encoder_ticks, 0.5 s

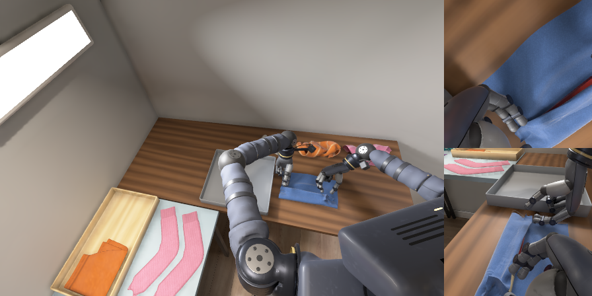R joints 66 22 -85 63 123 -73 -43, 482 -25 43, -58 7 -81, 12 99 0, 24, tips 15 28 124, 24 66 125, 7 67 125, -10 41 66, -21 39 59. L joints 83 26 -108 69 104 -82 36, 492 153 40, -82 5 -57, -57 7 82, 23, tips 15 -28 124, 23 -66 125, 6 -66 125, -10 -41 66, -21 -40 59. Torso joints 672. Base. Camera -27 213 972, 58 24 -78, 21 -97 -14
2805,2298,1084,2763,3451,1214,1558,24,15,28,124,24,66,125,7,67,125,-10,41,66,-21,39,59,2995,2343,823,2838,3232,1116,2453,23,15,-28,124,23,-66,125,6,-66,125,-10,-41,66,-21,-40,59,672,0,0,2048

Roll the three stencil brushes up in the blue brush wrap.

2828,2350,1092,2837,3421,1257,1602,24,15,28,124,24,66,125,7,67,125,-10,41,66,-21,39,59,3024,2373,837,2877,3191,1151,2452,24,15,-27,124,23,-66,125,6,-66,125,-10,-41,66,-21,-40,58,672,0,0,2048
